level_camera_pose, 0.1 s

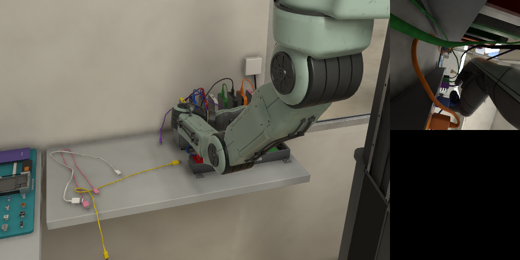R 208 685 1223, 78 33 -52, 61 -24 76, 9, tips 23 36 129, 24 76 131, 7 52 90, -14 48 79. Camera 1612, 0 47 88, 100 1 0
R552671556578533448561476576009t500500500i500500500m500500500r500500500

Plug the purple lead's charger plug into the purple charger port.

R551665556579533448560476576012t500498500i500499500m500501505
